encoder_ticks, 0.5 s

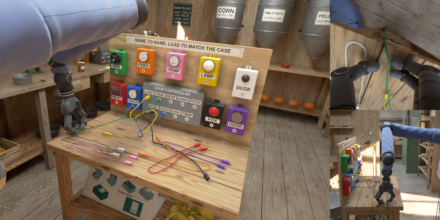R joints 102 -6 -117 103 -71 3 170, 598 170 13, 9 -17 -98, 89 45 0, 23, tips 0 -23 159, 15 22 160, -15 22 160. Torso joints 721. Base. Camera -6 -683 542, 80 48 -37, 54 -84 8
3205,1978,720,3222,1239,2084,3985,23,0,-23,159,15,22,160,-15,22,160,721,0,0,2048

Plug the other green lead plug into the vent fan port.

3212,2070,700,3260,1312,2070,3814,23,0,-23,159,15,22,160,-15,21,160,720,0,0,2048
